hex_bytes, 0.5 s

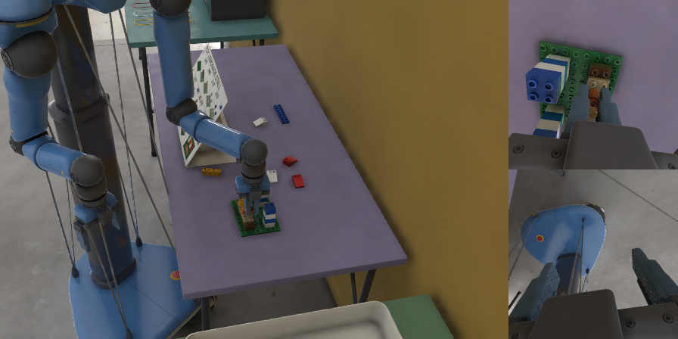R -360 1041 939, 0 100 0, -62 0 -79, 94. L 37 1133 1144, 0 100 0, -97 0 -24, 14. Base. Camera 1969, 3 65 76, 100 -4 0

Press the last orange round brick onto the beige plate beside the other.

8008008008008008000008068048ED800800800FED800800800
